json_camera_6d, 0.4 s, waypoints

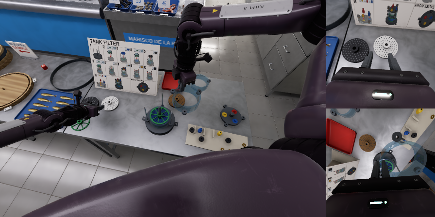R 82 -95 613, 0 52 85, 34 80 -49, 6. L -363 -14 755, 13 -22 97, 98 16 -10, 44. Base. Head -17 58. Camera 711, 0 -52 -85
{"right": {"position": [0.082, -0.095, 0.613], "rotation": [0.941, -0.288, 0.179, 0.339, 0.804, -0.489], "gripper": 0.006}, "left": {"position": [-0.363, -0.014, 0.755], "rotation": [0.138, -0.962, -0.235, 0.982, 0.164, -0.096], "gripper": 0.044}, "base": [0.000, 0.000, 0.000], "head": [-0.295, 1.018]}

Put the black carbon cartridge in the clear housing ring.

{"right": {"position": [0.049, -0.092, 0.602], "rotation": [0.957, 0.246, -0.150, -0.289, 0.815, -0.503], "gripper": 0.000}, "left": {"position": [-0.438, -0.042, 0.793], "rotation": [0.137, -0.960, -0.243, 0.982, 0.164, -0.096], "gripper": 0.044}, "base": [0.000, 0.000, 0.000], "head": [-0.295, 1.018]}
